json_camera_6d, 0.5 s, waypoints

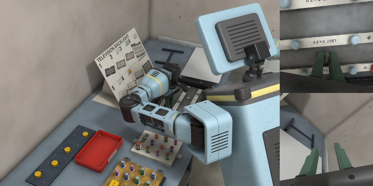R 480 -312 1867, -82 -26 51, 20 -96 -17, 36. L 150 62 1626, 0 81 59, -70 42 -58, 13. Base. Camera 1025, 1 -81 -59
{"right": {"position": [0.480, -0.312, 1.867], "rotation": [-0.533, 0.038, -0.845, 0.200, -0.965, -0.170], "gripper": 0.036}, "left": {"position": [0.150, 0.062, 1.626], "rotation": [0.719, 0.409, -0.562, -0.695, 0.421, -0.582], "gripper": 0.013}, "base": [0.000, 0.000, 0.000]}

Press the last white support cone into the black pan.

{"right": {"position": [0.545, -0.274, 1.839], "rotation": [-0.183, 0.511, -0.840, -0.088, -0.859, -0.504], "gripper": 0.036}, "left": {"position": [0.150, 0.060, 1.625], "rotation": [0.719, 0.410, -0.561, -0.695, 0.422, -0.582], "gripper": 0.000}, "base": [0.000, 0.000, 0.000]}
